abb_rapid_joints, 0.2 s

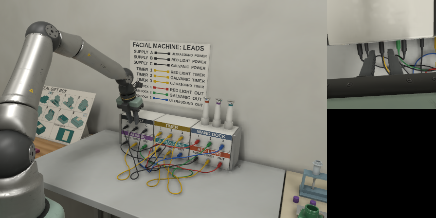R joints -41 40 -45 92 41 42 -24, 664 111 144, 35 3 -94, 10 -100 0, 23. Torso joints 526. Base. Camera -280 -630 509, 82 51 -25, 53 -84 4
MoveAbsJ [-41.1,40.4,-44.8,91.6,40.5,42.2,-23.9], vmax, fine, tool0;
g_MoveTo 23.2;
Set_torso [526.1];
Set_base [0.0,0.0,0.0];

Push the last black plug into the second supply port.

MoveAbsJ [-46.1,34.7,-49.1,96.5,38.1,43.6,-23.1], vmax, fine, tool0;
g_MoveTo 52.2;
